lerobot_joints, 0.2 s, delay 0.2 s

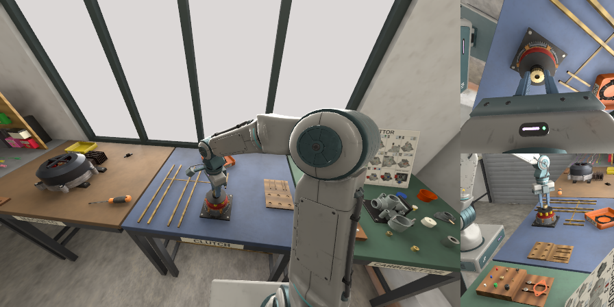R joints 8 19 47 111 -17 57 -74, 431 228 106, 0 -1 -100, 85 53 0, 27. Torso joints 391. Base. Camera 10 153 617, 80 3 -60, 4 -100 0
{"j1.pos": 7.8, "j2.pos": 19.3, "j3.pos": 47.3, "j4.pos": 111.2, "j5.pos": -17.2, "j6.pos": 56.9, "j7.pos": -74.3, "grip.pos": 25, "t1.pos": 391.1, "forward.pos": 0.0, "left.pos": 0.0, "turn_left.pos": 0.0}

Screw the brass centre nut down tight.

{"j1.pos": 7.5, "j2.pos": 19.2, "j3.pos": 47.0, "j4.pos": 111.2, "j5.pos": -17.0, "j6.pos": 56.9, "j7.pos": -72.7, "grip.pos": 61, "t1.pos": 391.1, "forward.pos": -0.1, "left.pos": 0.0, "turn_left.pos": 0.0}
